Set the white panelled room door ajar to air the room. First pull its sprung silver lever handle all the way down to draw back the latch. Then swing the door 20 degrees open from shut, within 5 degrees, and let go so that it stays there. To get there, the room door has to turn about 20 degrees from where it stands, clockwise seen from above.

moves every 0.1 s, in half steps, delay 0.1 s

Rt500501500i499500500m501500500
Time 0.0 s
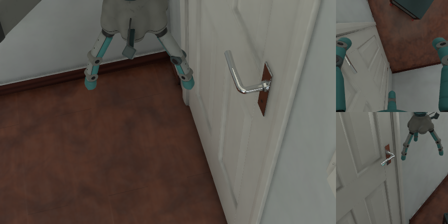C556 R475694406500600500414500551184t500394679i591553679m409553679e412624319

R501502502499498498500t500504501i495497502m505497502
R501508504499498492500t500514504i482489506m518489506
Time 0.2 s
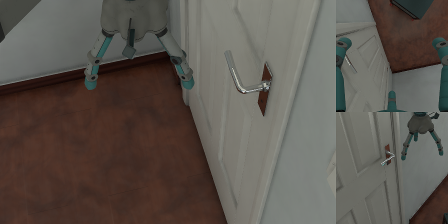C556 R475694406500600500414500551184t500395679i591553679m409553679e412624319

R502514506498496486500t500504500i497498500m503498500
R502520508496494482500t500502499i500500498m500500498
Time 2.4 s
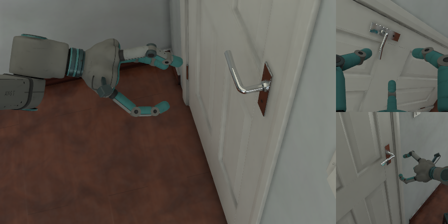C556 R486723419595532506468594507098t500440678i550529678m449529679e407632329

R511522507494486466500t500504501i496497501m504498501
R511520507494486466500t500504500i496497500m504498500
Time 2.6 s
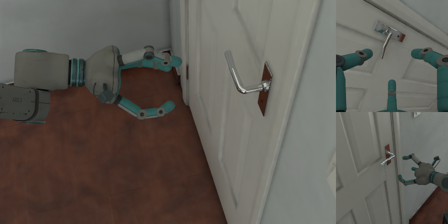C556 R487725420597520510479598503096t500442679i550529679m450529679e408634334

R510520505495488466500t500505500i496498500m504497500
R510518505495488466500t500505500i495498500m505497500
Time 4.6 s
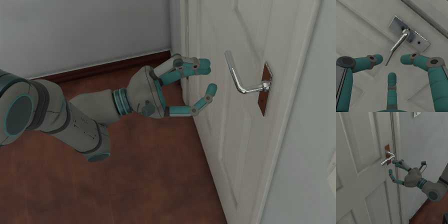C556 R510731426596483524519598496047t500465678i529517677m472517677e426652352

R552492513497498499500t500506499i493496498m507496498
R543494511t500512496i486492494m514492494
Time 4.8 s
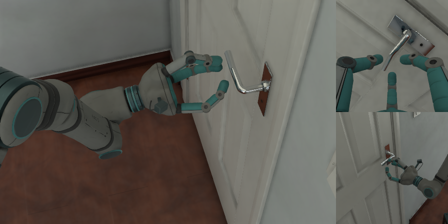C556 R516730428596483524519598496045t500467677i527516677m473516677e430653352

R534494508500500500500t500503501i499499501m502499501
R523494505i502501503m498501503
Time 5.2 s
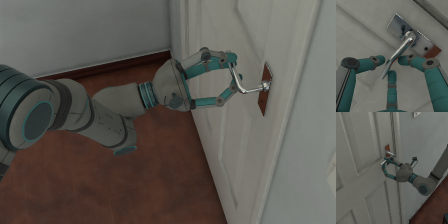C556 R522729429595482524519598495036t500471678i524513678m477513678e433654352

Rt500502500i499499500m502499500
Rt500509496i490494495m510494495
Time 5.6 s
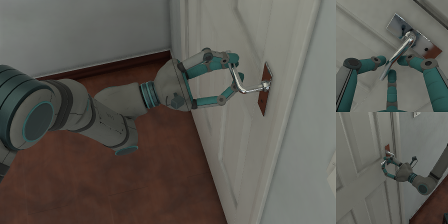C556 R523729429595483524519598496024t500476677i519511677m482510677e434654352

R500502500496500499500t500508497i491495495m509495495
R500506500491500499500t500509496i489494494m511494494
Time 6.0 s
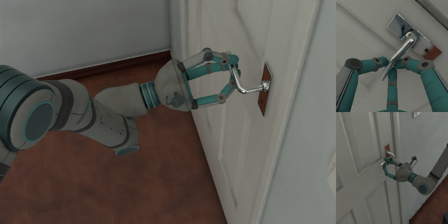C556 R523730430595483525520598491012t500479676i511507673m489508673e434654352

R500522494468500493500t500503499i503501503m498499502
R501524491466500492500t500502500i506502504m495500503
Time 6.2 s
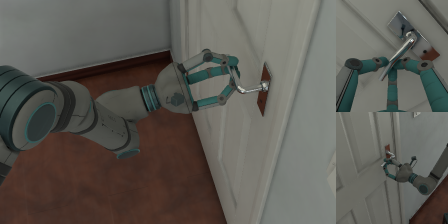C556 R523731429595483527522596481011t500478677i510507673m490507673e435655352

R503524489463500491500t500501500i505502503m495501503
R503524489463500491500t500500501i505503502m495502502
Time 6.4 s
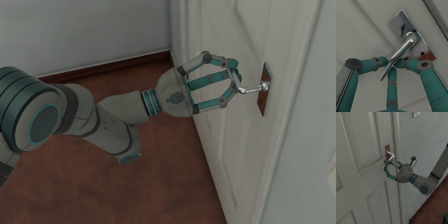C556 R523734428594484529525592469016t500477678i514508675m487507675e436655352

R502524487462500491500t500498501i507504503m492505503
R503524484462500491500t500498501
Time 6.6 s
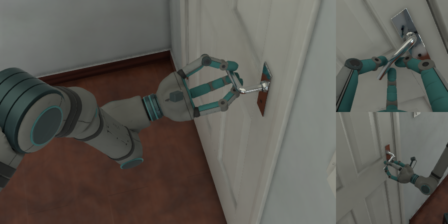C556 R524736427594485531528585456021t500475679i516509676m484509676e437656351

R503522484464500493500
R503520484464500493500
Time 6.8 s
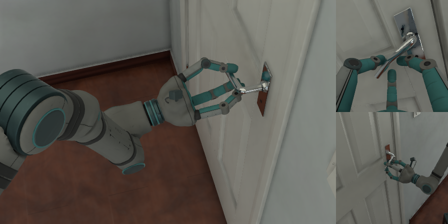C556 R524738426593486533531577445031t500471680i520512678m480512678e438656351

R503518484466500492500t500504499
R503516484471500495500t500505498
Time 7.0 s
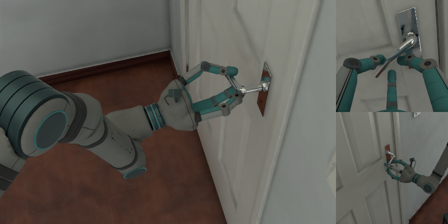C556 R524740425593488535533568435033t500470681i521512678m479512678e439655350

R504514486478500497500t500507497
R503510489484500497500
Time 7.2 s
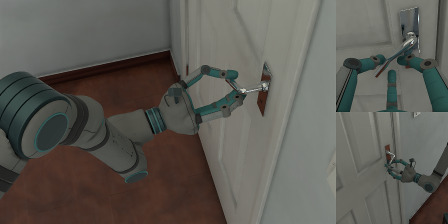C556 R525741423593489536535561429033t500471681i521512678m479512678e440655349

R501508491491500497500t500508497
R500506494496500499500
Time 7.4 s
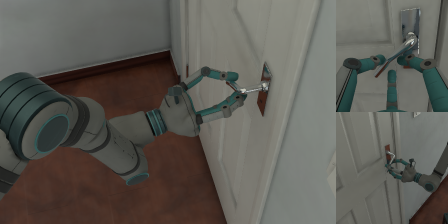C556 R525742423592489537536557426032t500471680i521512678m479512678e440655348

Rt500510496
hold
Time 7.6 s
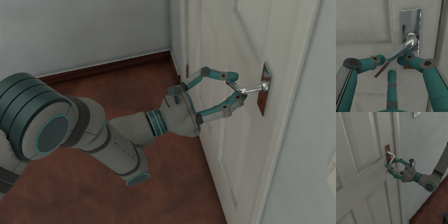C556 R525742423592489537536556426032t500471680i521512678m479512678e440655348

Rt500511495
R496508495t500512495
R489508493499502503500t500512495
R478508490t500512495
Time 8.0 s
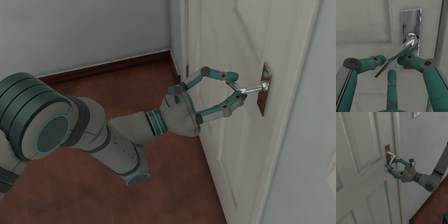C556 R525741423592489537536556426032t500472680i521512678m479512678e440654348

R467508489499504504500t500513495
R457508489499506504500
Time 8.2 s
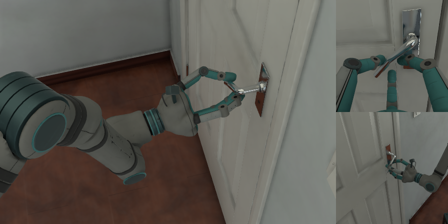C556 R523741423593490536535557425032t500472680i521512678m479512678e439654348

R448508489497506505500t500514494
R441508487497506505500
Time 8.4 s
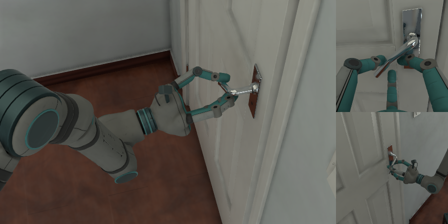C556 R519741422594491534533557425031t500473680i521512678m479512678e436653349

R436508489497508505500
R432508490498510507500t500514494
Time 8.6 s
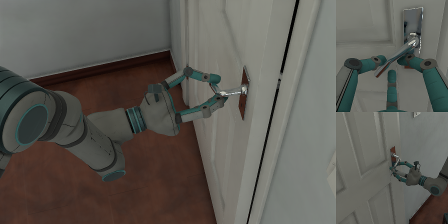C556 R513741421594493533531557424031t500473680i521512678m479512678e432651349

R428508491498510507500
R429508493498508507500t500513494
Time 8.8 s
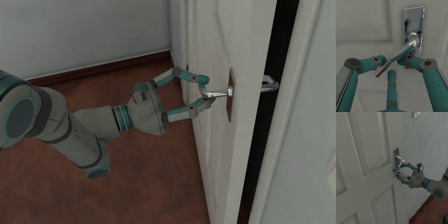C556 R505741421595495530527558423030t500474679i521512678m479512678e427649350

R429508495498508507500t500513494
R434508496498510507500
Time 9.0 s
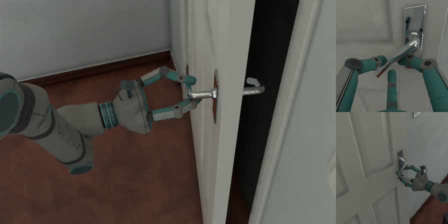C556 R498741421596497527524558422030t500475679i521512678m479512678e422648350

R434508496497510505500
R438508497497508505500
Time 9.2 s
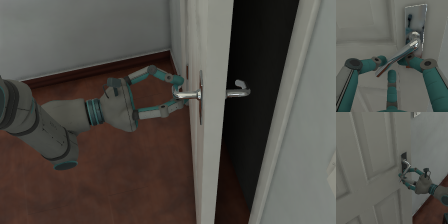C556 R491741421597500524520558421030t500475679i521512678m479512678e417647351

R443510499497506505500
R449508499497506505500t500512494
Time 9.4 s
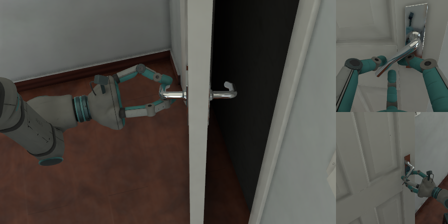C556 R484741422598501522517558421030t500475679i521512678m479512678e412647352

R456508499497506505500
R462508499501506504500
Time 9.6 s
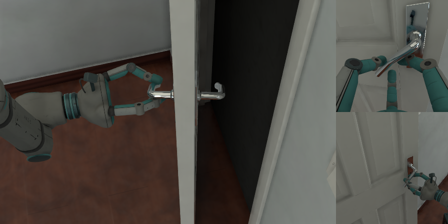C556 R479741422598503520515558420029t500475679i521512678m479512678e409646352

R471506501505506503500
R480504502511504503500
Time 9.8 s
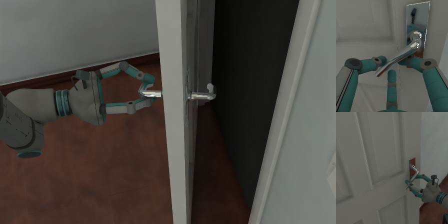C556 R474741423598504518512559420029t500476678i521512678m479512678e406646352

R487500506519502500500t500509495i502501500m498501500
R494494508527502498500t500505496i504502500m497502500
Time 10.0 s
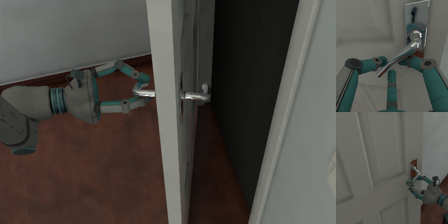C556 R472741424598504517511563423028t500477678i521512678m479512678e404647353

R497488511533500498500i502501500m499501500
R500484513535500497500t500496499i505503500m495503500
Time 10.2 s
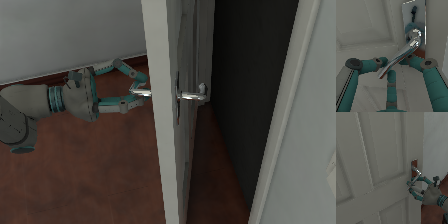C556 R471740425599502516511569429028t500480676i522513678m477513678e404648354

R502484512537500497500t500497500i502501500m498501500
R502482512539500496500t500490501i506504500m494504500
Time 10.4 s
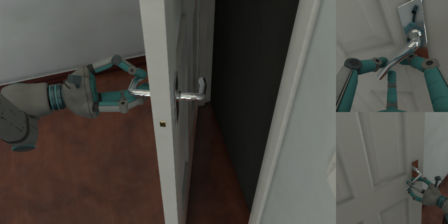C556 R471738427599499516511578438032t500478675i524514678m476514678e404649355

R501480510539500496500t500493501i502501500m498501500
R501480508537500497500t500487501i507504500m493504500
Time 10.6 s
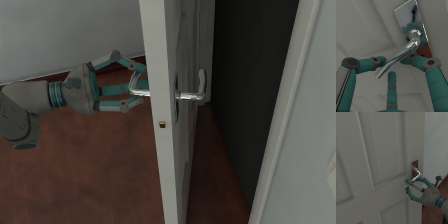C556 R472736428599495516512586450039t500473676i526515678m474515678e404650356

R501480508536500495500t500492501i503502500m497502500
R501482508532500496500t500487501i507504501m493504501
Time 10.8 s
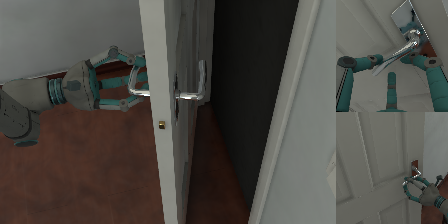C556 R472734429599492515513592463047t500466677i529516678m471517678e404651356

R499486504524500497500t500491501
R499488503516500497500t500497501m496502500
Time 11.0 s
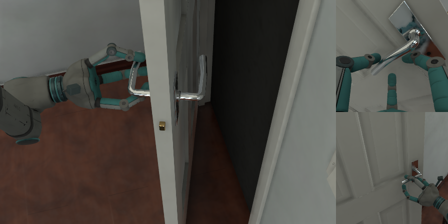C556 R472732430598489514515596474056t500460678i532518679m468518679e404652357

Rt500503501i502501500
hold
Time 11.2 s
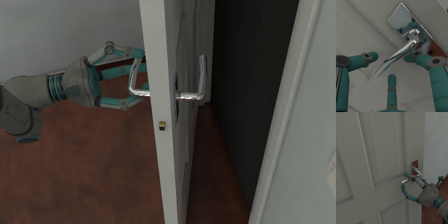C556 R472731430598487513516597481065t500454678i535520679m465520679e404652357

hold
Rt500499500i501501500m498501500
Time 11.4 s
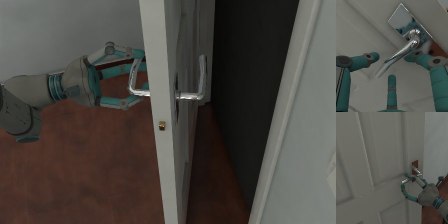C556 R472731430598486513516597481063t500458679i536520679m465520679e404652357

R494500500501500502500t500494500i506504500m494504500
R485500499t500495500i505503500m495503500
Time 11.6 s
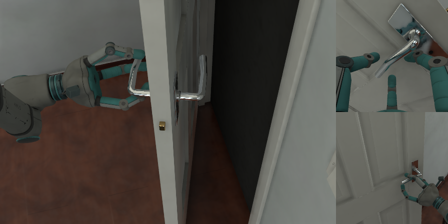C556 R471731430598486513516597481065t500457679i536521679m464521679e404652357

R471498495499500504500t500489500i510506500m490506500
R456498493498500507500t500495500i504502500m496502500
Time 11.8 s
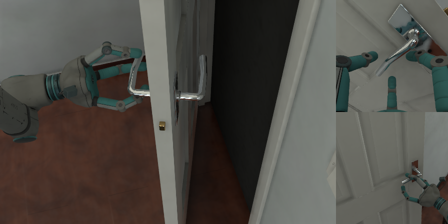C556 R469731430598487513515597481074t500453679i540523679m460523679e404652357

R441498493499500509500t500487500i512507500m488507500
R430498491499500511500t500496500i504502500m496502500
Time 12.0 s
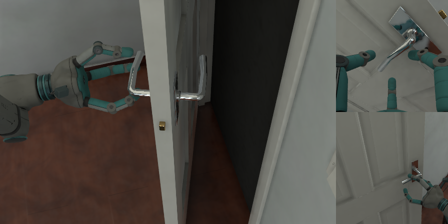C556 R464731429599490513512597481084t500448679i544526679m456526679e401650355

R423498489499500511500t500485500i513508500m487508500
R421498489497502511500t500496500i504502500m496502500
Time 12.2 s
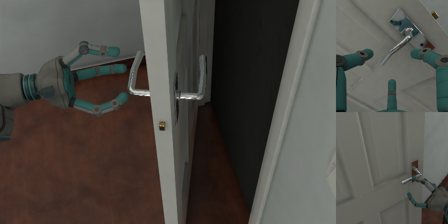C556 R456731428599494514508598480095t500442679i549529679m451529679e397649353

R426498490497502511500t500485500i513508500m487508500
R434498491499502511500t500496500i505502500m495502500
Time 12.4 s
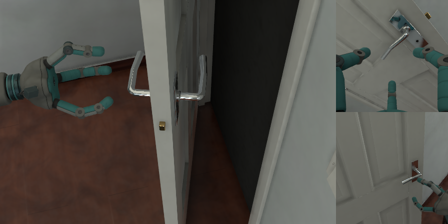C556 R447731427599499514504598479107t500436679i554532679m446532679e393647351

R449498493501502508500t500485500i514508500m486508500
R465498496499500504500t500488500i511506500m489506500
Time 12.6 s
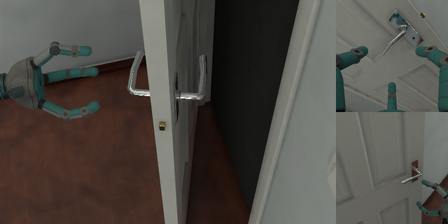C556 R440731426599502513501598479119t500430679i560535680m440535679e389646349

R482500497499500503500i510506499
R496500499
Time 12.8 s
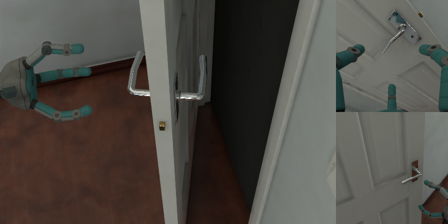C556 R437731425599504514499598479138t500421679i568539680m432539679e388645348

hold
hold
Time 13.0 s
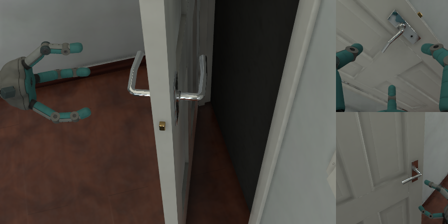C556 R437731425599504513499598479143t500419679i571541679m430540679e387645348

hold
hold
